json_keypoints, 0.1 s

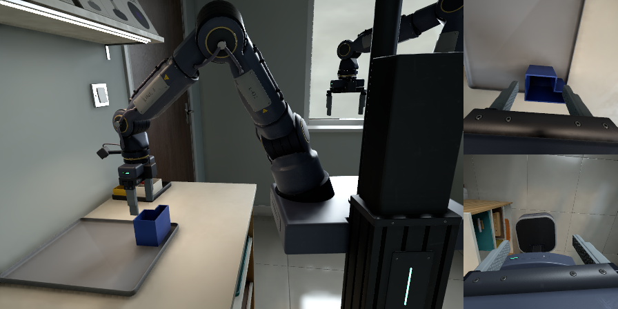R 367 -84 299, 0 0 -100, 0 -100 0, 110. L -9 599 116, 0 1 -100, 99 -15 0, 77. Base. Camera -675 339 431, 96 2 -27, 1 -100 -3
{"right": {"points": [367.1, -83.8, 418.7, 367.0, -19.0, 298.6, 367.0, -149.0, 298.8]}, "left": {"points": [-9.3, 597.9, 236.5, 38.8, 591.4, 116.5, -57.2, 606.0, 116.5]}, "base": [0.0, 0.0, 0.000]}

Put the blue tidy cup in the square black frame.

{"right": {"points": [367.1, -83.9, 418.7, 366.9, -19.0, 298.7, 366.9, -149.0, 298.8]}, "left": {"points": [-10.3, 598.0, 231.7, 37.9, 591.5, 111.7, -58.2, 606.0, 111.7]}}
